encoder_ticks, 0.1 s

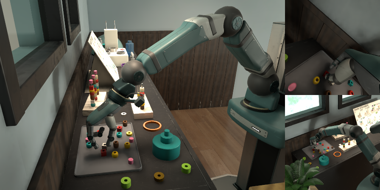R joints -6 38 80 25 10, 739 95 46, 0 10 -99, 100 -3 -1, 11, tips 15 29 124, 16 65 126, 6 44 74. Torso joints 477. Base. Camera 802 690 454, -28 -88 -39, -95 31 0
1977,2480,2958,2332,2161,11,15,29,124,16,65,126,6,44,74,477,0,0,2048

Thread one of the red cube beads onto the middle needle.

1977,2483,2961,2326,2161,11,15,28,124,16,65,125,7,44,75,477,0,0,2048
